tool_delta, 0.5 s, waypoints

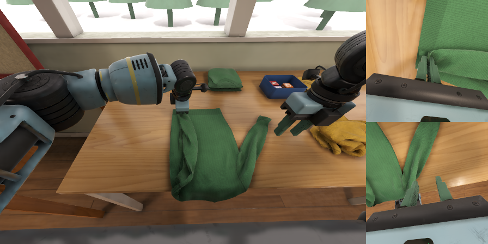R 307 290 212, -1 100 -1, 100 1 1, 40. L -4 388 399, -1 95 30, 3 30 -95, 4. Base. Head -1 50. Camera 422, 0 76 65, 100 0 0

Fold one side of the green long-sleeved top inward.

R500500500 L492496501499500500496 B500500500
